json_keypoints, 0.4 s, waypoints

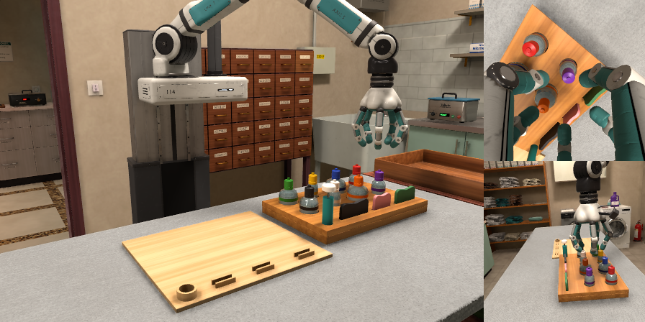R 552 427 182, 0 1 -100, 99 -16 0, 65, tips 0 -41 146, 38 -12 147, 24 33 146, -24 33 146, -38 -13 146. Base. Camera 1358 -375 382, -88 42 -23, 43 90 -1
{"arm": {"points": [552.7, 425.4, 302.2, 510.5, 433.5, 182.4, 594.3, 420.0, 182.0], "thumb": [0.0, -40.7, 146.2], "index": [38.1, -12.3, 146.6], "middle": [23.6, 32.6, 146.3], "ring": [-23.6, 32.7, 146.5], "little": [-38.1, -12.6, 146.3]}, "base": [0.0, 0.0, 0.000]}

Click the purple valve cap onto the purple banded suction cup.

{"arm": {"points": [485.6, 375.0, 333.6, 439.1, 382.8, 213.6, 532.3, 367.8, 213.6], "thumb": [0.0, -44.8, 146.1], "index": [42.6, -14.4, 146.5], "middle": [26.4, 36.7, 146.3], "ring": [-26.4, 37.0, 146.5], "little": [-43.5, -14.4, 146.3]}, "base": [0.2, 0.1, 0.000]}
